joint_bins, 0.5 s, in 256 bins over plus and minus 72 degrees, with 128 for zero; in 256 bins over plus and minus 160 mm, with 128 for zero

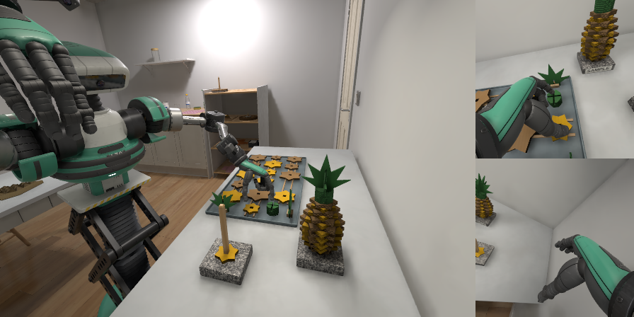R joints 120 48 -69 83 -101 99 -147, 547 -248 429, 0 0 -100, 100 0 0, 96, tips 15 -12 123, 21 106 124, 4 106 125, -13 107 122, -28 104 102. L joints 70 67 -73 116 39 -62 99, 551 231 68, 22 -35 -91, -85 -52 -1, 52, tips 15 -1 125, 15 -92 125, 6 -44 74, -10 -40 66, -22 -39 59. Torso joints 251. Base. Camera 887 -351 468, -54 76 -35, 83 56 -7

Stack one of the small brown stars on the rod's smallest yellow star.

128 128 128 128 128 128 128 255 128 128 128 128 128 128 128 128 128 128 128 128 128 128 128 123 152 133 124 138 141 121 138 128 128 128 128 128 128 128 128 128 128 128 128 128 128 128 128 128 128 128
